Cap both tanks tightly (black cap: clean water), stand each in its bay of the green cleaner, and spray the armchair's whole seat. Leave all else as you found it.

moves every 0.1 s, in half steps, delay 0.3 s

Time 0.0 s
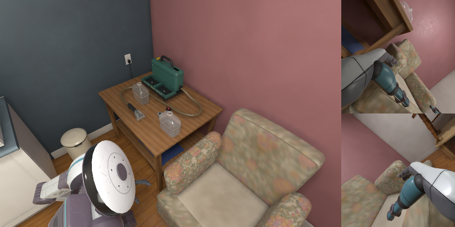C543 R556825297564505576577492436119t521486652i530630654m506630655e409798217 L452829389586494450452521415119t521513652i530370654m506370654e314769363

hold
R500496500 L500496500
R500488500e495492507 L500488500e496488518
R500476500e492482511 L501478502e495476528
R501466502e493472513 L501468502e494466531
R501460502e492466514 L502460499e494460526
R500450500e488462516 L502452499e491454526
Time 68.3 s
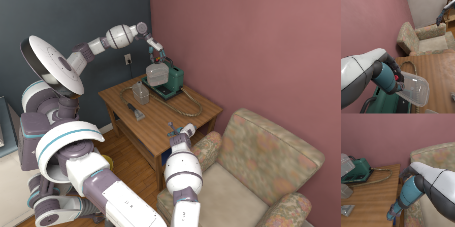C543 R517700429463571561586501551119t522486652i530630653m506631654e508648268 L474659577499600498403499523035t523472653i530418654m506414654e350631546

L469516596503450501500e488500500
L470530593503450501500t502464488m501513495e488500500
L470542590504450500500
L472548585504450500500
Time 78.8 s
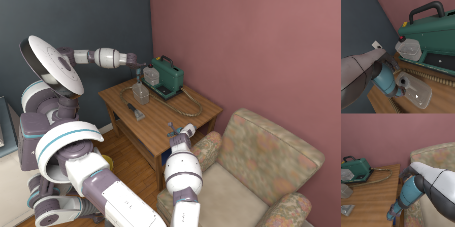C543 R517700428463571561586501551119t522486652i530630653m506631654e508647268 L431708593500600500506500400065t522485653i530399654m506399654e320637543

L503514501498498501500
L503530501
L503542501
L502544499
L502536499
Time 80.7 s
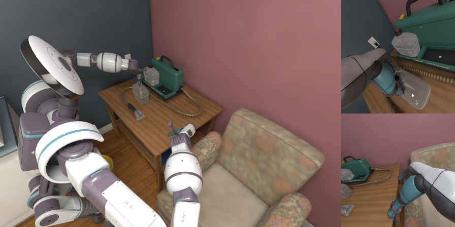C543 R517700428463571561586501551108t522492653i530618654m506623654e508647268 L432720593500600500507500400056t522480653i530404654m506404654e322641543

Rt499506500i500495500m499495500 Lt500496500i500504500m500505500
Rt500506500m499495500 Li500504500m500505500
Rt500506500 Lt500501500i500504500m500505500
Rt500505500 Li500504500m501500500
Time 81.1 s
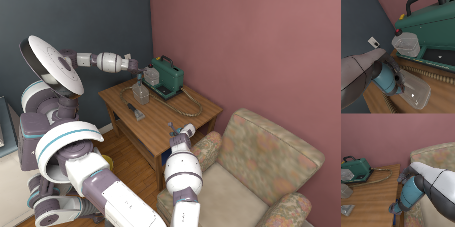C543 R517700428463571561586501551085t522502653i530606654m506609654e508647268 L432720593500600500507500400047t522477653i530409654m506410654e322641543

Ri500498500 Li500504500m500499500
Rt500508500i500494500m500497500 Lt500498500i500499500m500501500
Rt500502500i500499500m501500500 Lt501484498i500507498m500506498
Ri500502500m501500500 Lt502471494i500516496m500510497
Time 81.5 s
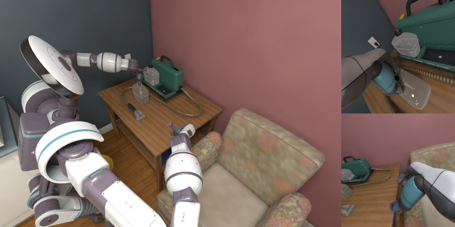C543 R517700428463571561586501551073t521510653i530603654m505604654e508647268 L432720593500600500507500400043t522477653i530415654m506414655e322641543

Rm500501500 Lt503463489i500523493m500513495
R502496503502498495500 L500494500
R507490508504496486500 L500482500t503464489i499524492m501515495e497488499
R514480517510490474500 L503462501e497482499
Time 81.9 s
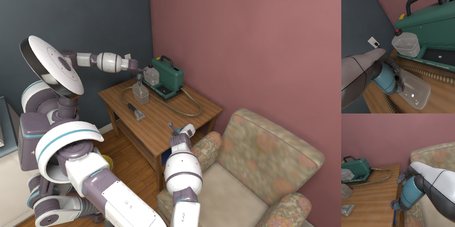C543 R517700428463571561586501551068t521514653i530601654m506603654e508647268 L432720593500600500507500400038t522474653i530415654m506415654e322641543

R523470524516482459500 L506438503e497480499
R526464529517476449500 L520424507e513478502
R524462530517476445500 L540416514500498500500
R519464530517476445500 L557418520
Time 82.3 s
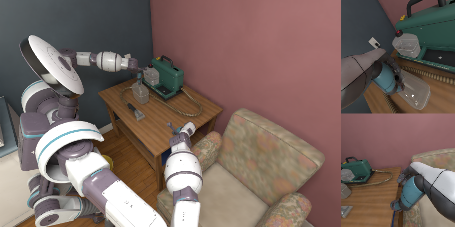C543 R519697431470572562583487555070t521513653i530603654m506604654e508648269 L432715593500600500507500400037t522473653i530416654m506415654e322638543

R515470526517476445500 L567420524
R513470523515476446500 L570418527501498502500
R506472519514476444500e504514503 L570416527e576464505
R504476516511478443500e501528506 L570416527e577462502
